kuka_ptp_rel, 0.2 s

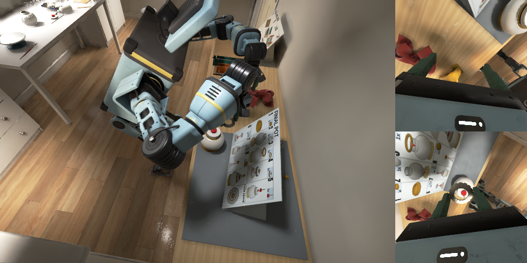R joints 155 64 -91 111 -66 111 -68, 421 -335 315, 1 0 -100, -87 -49 0, 55. L joints 139 0 -89 72 105 -97 2, 511 -59 237, -1 1 -100, -95 -32 0, 110. Torso joints 327. Base. Camera 315 -794 853, -1 59 -81, 100 8 5

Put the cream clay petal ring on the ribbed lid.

R: GRIP(49.8)
SET_base({forward -1.0, left 16.6, turn_left -1.20})
